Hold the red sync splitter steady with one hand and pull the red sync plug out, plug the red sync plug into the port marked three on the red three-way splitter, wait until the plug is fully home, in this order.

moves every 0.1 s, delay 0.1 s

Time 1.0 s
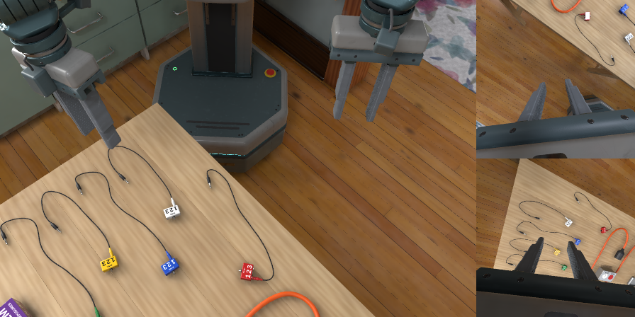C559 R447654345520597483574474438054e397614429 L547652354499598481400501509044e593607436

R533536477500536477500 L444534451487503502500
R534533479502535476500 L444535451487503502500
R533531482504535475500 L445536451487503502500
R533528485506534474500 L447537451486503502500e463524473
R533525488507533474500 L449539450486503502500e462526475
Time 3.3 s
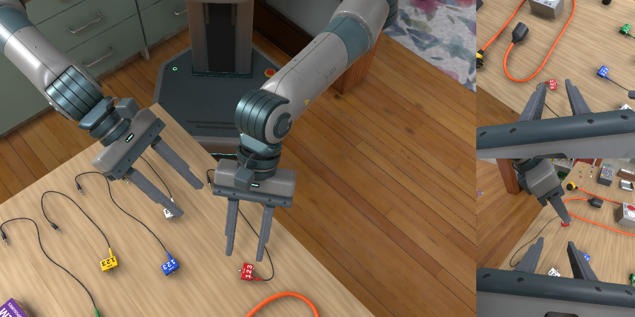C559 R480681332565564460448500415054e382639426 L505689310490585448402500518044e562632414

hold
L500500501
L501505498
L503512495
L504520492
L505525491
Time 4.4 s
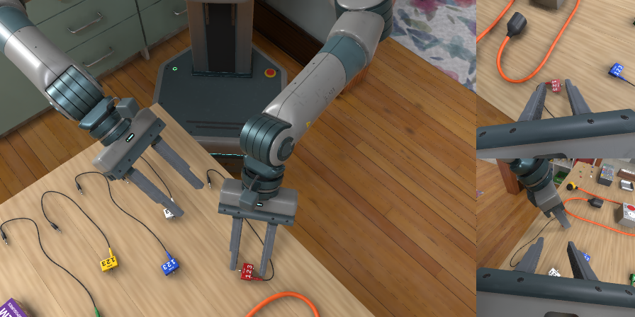C559 R480681332565564460448500415054e382639426 L507700306490585448402500518044e561638412

L501505501
hold
hold
hold
L500499501499500500470
hold
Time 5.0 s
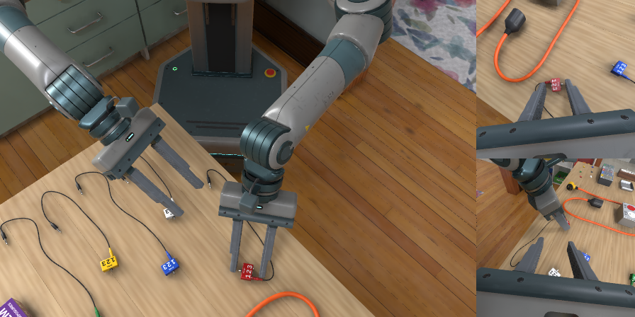C559 R480680332565564460448500415054e382639426 L507703306490585448402500518044e562639412

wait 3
L500499502500500500493
hold
hold
L499494506500504500500
L498489512500508500500
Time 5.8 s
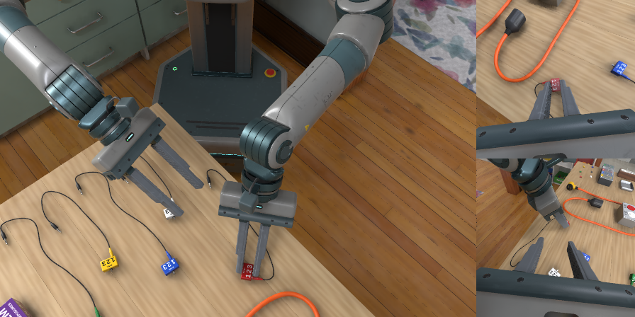C559 R480680332565564460448500415054e382639426 L507703306490584447402500518020e562639412

L496487522500516500500
L495490530500521500500
L495497532500523500500
L495502530501522500500
L496507523501517500500e519508504
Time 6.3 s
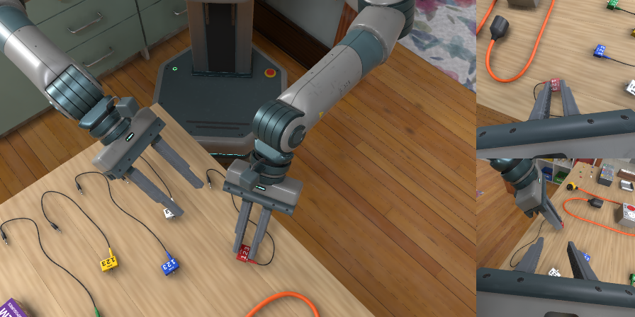C559 R480680333565564460448500415054e382639426 L505700315479584451409501541020e572638415

L497509516501511500500
L498507510500506500500
hold
hold
hold
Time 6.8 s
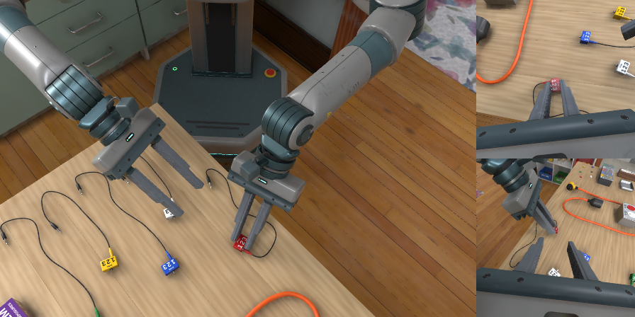C559 R480680332565564460448500415054e382639426 L504703320473585454415501553020e578640416

hold
L500499501500500500514
L500499501500500500512
hold
hold
L502494504
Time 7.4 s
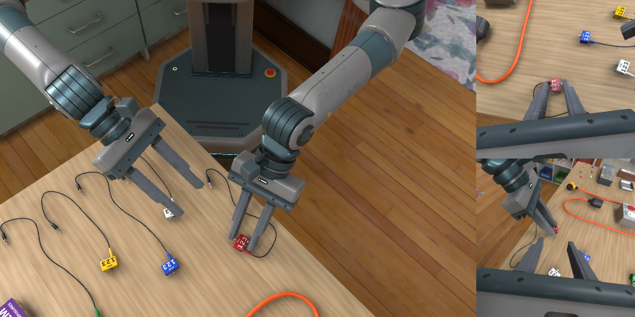C559 R480680332565564460448500415054e382639426 L504703320472585455415501553032e578640416

L505485509
L514477515502497500500
L525475520506492499500
L540482526512484498500e513480510
L555494532519476497500e512481510
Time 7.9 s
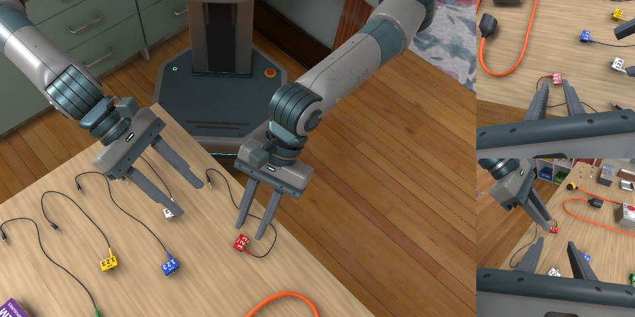C559 R480680333565564460448500415054e382639426 L511696326476587457411499546032e584634419

Re503500499 L562502538525470498500
L561505543528466500500
L551505546529464503500
L541502547529464506500
L528499544528464509500
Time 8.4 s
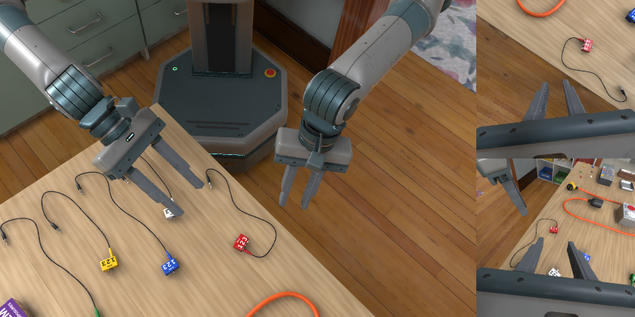C559 R480680332565564460448500415054e382638426 L532697341488597480401489505032e589630423

L517494540527464512500
L505490533526464515500e510507504
L496484524523464518500e510508503
R503502500 L489479513521465521500e509510502
R508507497 L484474501518465523500e510512503
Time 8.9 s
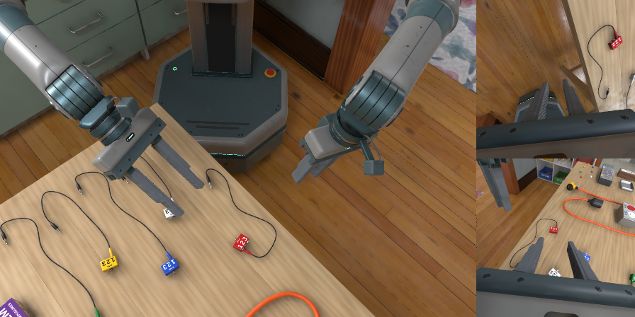C559 R480680332565564460448500415054e382638426 L536694354471596505416478451032e596632426

R516513493 L483469488515465525500e510513503
R523519489500501500500 L483465475512464527500e510513503
R526523487 L486461464508465527500
R529525487 L491460456505467527500
R527523488499501499500 L495461454502471524500
